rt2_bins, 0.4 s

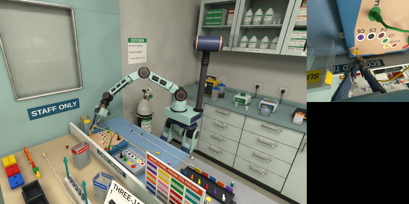R 692 -334 944, 63 11 -77, -20 98 -2, 10. Base. Camera 1200 776 1621, -68 -64 -36, -69 72 3

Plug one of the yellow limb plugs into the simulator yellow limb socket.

0 128 128 120 126 127 128 255 128 128 128
